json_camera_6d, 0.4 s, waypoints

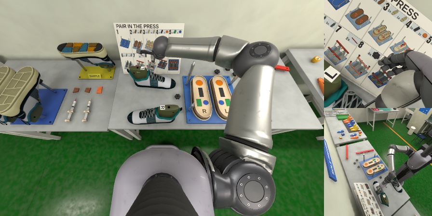R -51 -258 605, -28 37 89, 9 -91 41, 81, tips 12 -10 103, 18 89 104, 4 89 106, -10 87 102. Base. Head 0 66. Camera 1443, 0 -41 -91
{"arm": {"position": [-0.051, -0.258, 0.605], "rotation": [-0.956, -0.194, -0.219, 0.090, -0.908, 0.408], "gripper": 0.081, "thumb": [0.012, -0.010, 0.103], "index": [0.018, 0.089, 0.104], "middle": [0.004, 0.089, 0.106], "ring": [-0.010, 0.087, 0.102]}, "base": [0.000, 0.000, 0.000], "head": [0.000, 1.151]}

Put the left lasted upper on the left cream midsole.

{"arm": {"position": [-0.057, -0.252, 0.620], "rotation": [-0.956, -0.193, -0.219, 0.090, -0.908, 0.408], "gripper": 0.081, "thumb": [0.012, -0.011, 0.104], "index": [0.018, 0.089, 0.104], "middle": [0.004, 0.090, 0.105], "ring": [-0.010, 0.090, 0.102]}, "base": [0.000, 0.000, 0.000], "head": [0.002, 1.150]}
